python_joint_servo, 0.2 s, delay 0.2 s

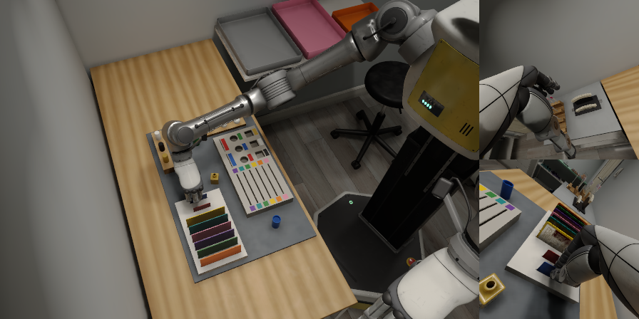R joints 34 32 -6 57 74 -82 -78, 671 -372 59, 2 9 -100, 29 95 10, 0, tips 17 43 135, 18 58 136, 7 47 80, -11 43 71. L joints 72 59 -36 117 66 -103 62, 648 223 557, 0 0 -100, -100 0 0, 104, tips 9 10 133, 25 -112 135, 7 -113 135, -11 -113 131. Torso joints 869. Base. Camera 920 198 1156, -34 -46 -82, -81 59 0
right.servo_j([0.599, 0.563, -0.103, 0.994, 1.299, -1.433, -1.364])
right.gripper.move(0.000)
right.move_thumb(0.017, 0.043, 0.135)
right.move_index(0.018, 0.058, 0.136)
right.move_middle(0.007, 0.047, 0.080)
right.move_ring(-0.011, 0.043, 0.071)
left.servo_j([1.251, 1.023, -0.627, 2.048, 1.151, -1.792, 1.090])
left.gripper.move(0.104)
left.move_thumb(0.009, 0.010, 0.133)
left.move_index(0.025, -0.112, 0.135)
left.move_middle(0.007, -0.113, 0.135)
left.move_ring(-0.011, -0.113, 0.131)
torso.move(0.869)
base.move(0.000, 0.000, 0.000)

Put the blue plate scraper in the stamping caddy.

right.servo_j([0.446, 0.609, -0.023, 1.381, 1.243, -1.436, -1.008])
right.move_thumb(0.018, 0.055, 0.130)
right.move_index(0.020, 0.046, 0.131)
right.move_middle(0.007, 0.047, 0.076)
right.move_ring(-0.011, 0.043, 0.067)
left.servo_j([1.251, 1.024, -0.627, 2.050, 1.152, -1.793, 1.092])
